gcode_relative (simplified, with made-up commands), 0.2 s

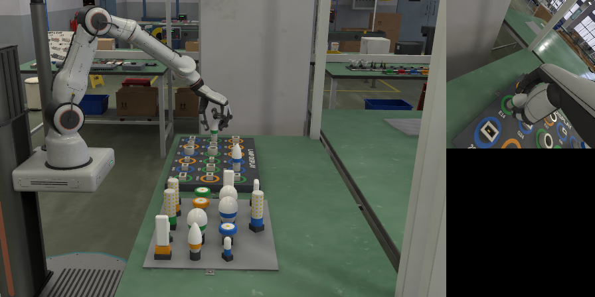R 582 350 91, -1 -2 -100, 96 29 -1, 39, tips 21 37 176, 34 97 178, 9 96 178, -14 57 94, -30 56 84. Base. Camera 678 -1632 662, -3 95 -32, 100 3 1

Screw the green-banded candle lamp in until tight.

G91 G1 X0.2 Y0.6 Z0.1 A0.0 B-0.2 C7.7 S38.3
M100 (little) -0.4 -1.1 0.6
